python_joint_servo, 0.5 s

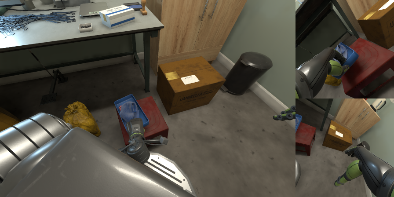R joints 100 84 -74 139 -89 75 -147, 342 -251 686, 0 1 -100, 91 41 0, 96, tips 15 -12 123, 21 106 124, 4 106 125, -13 107 122, -28 104 102. L joints -20 19 -42 133 -52 -95 74, 280 188 390, 21 16 -96, -75 -60 -27, 0, tips 18 -43 124, 22 -56 126, 8 -52 126, -12 -48 121, -27 -49 109. Torso joints 22. Camera 84 33 983, 53 28 -80, 46 -89 0
right.servo_j([1.743, 1.474, -1.292, 2.419, -1.554, 1.301, -2.566])
right.gripper.move(0.096)
right.move_thumb(0.015, -0.012, 0.123)
right.move_index(0.021, 0.106, 0.124)
right.move_middle(0.004, 0.106, 0.125)
right.move_ring(-0.013, 0.107, 0.122)
right.move_little(-0.028, 0.104, 0.102)
left.servo_j([-0.347, 0.331, -0.731, 2.323, -0.910, -1.656, 1.290])
left.gripper.move(0.000)
left.move_thumb(0.018, -0.043, 0.124)
left.move_index(0.022, -0.056, 0.126)
left.move_middle(0.008, -0.052, 0.126)
left.move_ring(-0.012, -0.048, 0.121)
left.move_little(-0.027, -0.049, 0.109)
torso.move(0.022)

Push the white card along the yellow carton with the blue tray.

right.servo_j([1.745, 1.474, -1.290, 2.419, -1.551, 1.303, -2.567])
left.servo_j([-0.142, 0.419, -0.684, 2.438, -0.577, -1.575, 0.969])
left.move_thumb(0.018, -0.076, 0.105)
left.move_index(0.019, -0.032, 0.113)
left.move_middle(0.005, -0.040, 0.119)
left.move_ring(-0.012, -0.046, 0.119)
left.move_little(-0.026, -0.048, 0.109)
torso.move(0.021)
